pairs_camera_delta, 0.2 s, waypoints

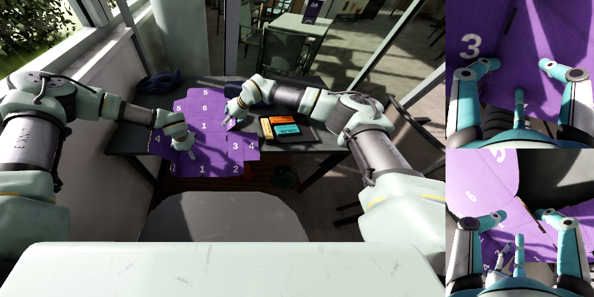R 29 -143 721, -35 25 90, 31 94 -14, 53, tips 0 -34 147, 31 18 147, -29 17 147. L -164 3 716, -1 36 93, 50 -81 31, 74, tips 0 45 147, 39 -23 147, -38 -23 147. Base. Camera 1403, 0 -58 -81

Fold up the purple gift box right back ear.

R: position x=-35 y=-3 z=-1 rotation rx=-2.6 ry=+9.2 rz=-3.5 grip=-2 thumb thumb_x=+0 thumb_y=+0 thumb_z=+1 index index_x=-3 index_y=-1 index_z=-1 middle middle_x=-1 middle_y=+0 middle_z=+0 | L: position x=-1 y=+4 z=+13 rotation rx=+0.4 ry=+0.3 rz=-0.1 grip=+1 thumb thumb_x=+0 thumb_y=+2 thumb_z=+0 index index_x=-2 index_y=+3 index_z=+1 middle middle_x=-3 middle_y=+5 middle_z=+1 | base forward=+0 left=+0 turn_left=+0.0
